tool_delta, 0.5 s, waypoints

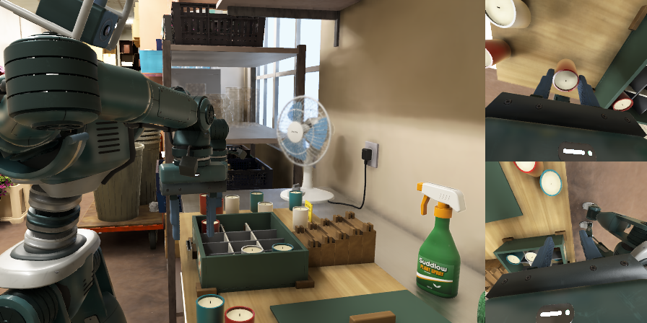R -86 244 706, 0 100 0, -96 0 -28, 50. L -75 311 1170, 1 100 0, 27 0 -96, 45. Base. Camera 407, 0 16 99, 100 -1 0

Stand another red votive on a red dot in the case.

R569522500500500500500 L503581437500500500493 B500500500
